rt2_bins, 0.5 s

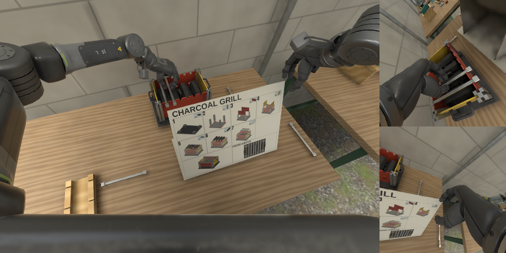R 440 -300 1103, 0 0 -100, 100 -9 0, 40, tips 15 19 124, 24 75 126, 6 74 125, -10 40 66, -22 39 60. L 581 88 945, 6 2 -100, -31 95 0, 12, tips 14 -32 124, 24 -59 125, 7 -59 125, -10 -43 56, -22 -41 51. Base. Head 0 58. Camera 62 -2 1457, 53 0 -85, 0 -100 0

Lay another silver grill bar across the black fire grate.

0 128 128 128 128 128 128 148 128 128 128 128 128 128 128 128 128 128 128 128 128 128 128 72 155 141 127 130 66 176 129 132 128 128 123 128 127 123 128 128 130 135 128 130 133 128 128 128 128 128
